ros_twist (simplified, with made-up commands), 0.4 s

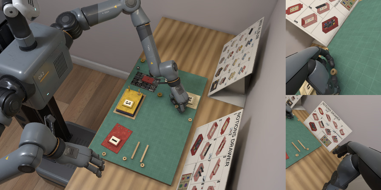R 439 -302 305, -1 0 -100, 97 25 0, 96, tips 17 -13 122, 29 106 123, 6 107 125, -18 107 121. L 631 229 17, 0 0 -100, -87 49 0, 12, tips 17 -27 108, 26 -66 109, 6 -44 75, -13 -40 67. Base. Camera 760 -568 1205, -22 55 -81, 93 38 0

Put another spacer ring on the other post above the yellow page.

right_twist: {linear: {x: 0.000, y: 0.000, z: 0.000}, angular: {x: 0.00, y: 0.00, z: 0.00}}
right_gripper: {position: 0.096}
right_thumb: {thumb_x: 0.000, thumb_y: 0.000, thumb_z: 0.000}
right_index: {index_x: 0.000, index_y: 0.000, index_z: 0.000}
right_middle: {middle_x: 0.000, middle_y: 0.000, middle_z: 0.000}
right_ring: {ring_x: 0.000, ring_y: 0.000, ring_z: 0.000}
left_twist: {linear: {x: 0.000, y: 0.000, z: 0.000}, angular: {x: 0.00, y: 0.00, z: 0.00}}
left_gripper: {position: 0.004}
left_thumb: {thumb_x: 0.000, thumb_y: -0.013, thumb_z: -0.001}
left_index: {index_x: 0.000, index_y: 0.012, index_z: 0.000}
left_middle: {middle_x: 0.000, middle_y: 0.000, middle_z: 0.000}
left_ring: {ring_x: 0.000, ring_y: 0.000, ring_z: 0.000}
cmd_vel: {linear: {x: 0.000, y: 0.000}, angular: {z: 0.000}}
